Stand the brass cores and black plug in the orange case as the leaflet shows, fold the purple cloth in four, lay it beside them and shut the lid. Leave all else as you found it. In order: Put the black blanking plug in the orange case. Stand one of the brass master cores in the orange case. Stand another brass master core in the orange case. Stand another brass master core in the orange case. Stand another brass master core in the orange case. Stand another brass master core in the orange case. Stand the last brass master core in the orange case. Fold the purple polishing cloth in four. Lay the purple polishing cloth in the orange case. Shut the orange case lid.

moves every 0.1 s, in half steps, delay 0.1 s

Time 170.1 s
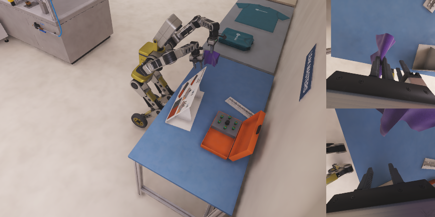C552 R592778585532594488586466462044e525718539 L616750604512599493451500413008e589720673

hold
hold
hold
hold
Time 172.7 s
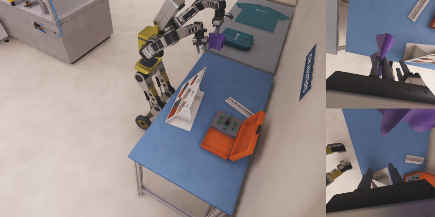C552 R592736585532594488586466462044e525676539 L617707604512599493451500413008e589677672

R500458500e500458500 L500460500e500460500
R500460500e500460500 L500460500e501460502
R500464500e500460500 L500462500e501460502
R500472500e502462499 L500470500e502462506
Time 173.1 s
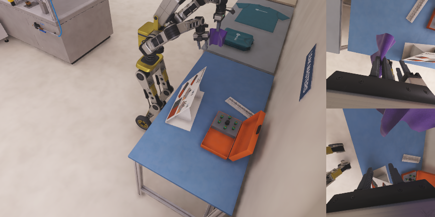C552 R592725585532594488586466462044e525667539 L617697604512599493451500413008e589668672

R500482500e502474499 L500482500e502474506
Re500490500
hold
hold
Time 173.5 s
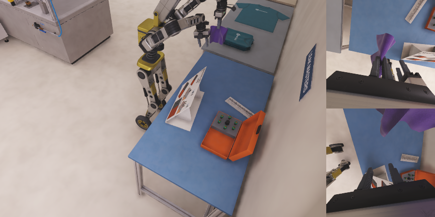C552 R592724585532594488586466462044e525663539 L617695604512599493451500413008e589665673

R500496500
hold
hold
hold
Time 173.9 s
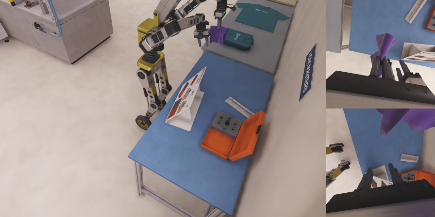C552 R592723585532594488586466462044e525663539 L617695604512599493451500413008e589665673

hold
B500500498
B500500489
B500500476
B500500463
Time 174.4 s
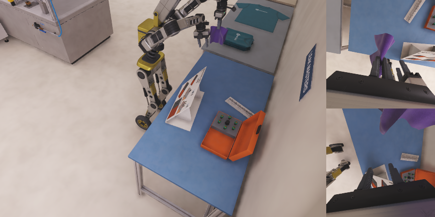C552 R591723582532594487584466459044e522663538 L616695600512599493448500414008e591665669

R499500498 L499500496 B500500452
R499500498 B500500442
B500500434
R499500498 L499498498499502498500 B500500429
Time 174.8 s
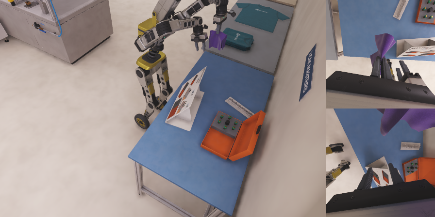C552 R582723566529594482576466445044e507663535 L610695580511599491434500425004e597665652

B500500428
B500500429
L500500500500500500490 B500500432
B500500438
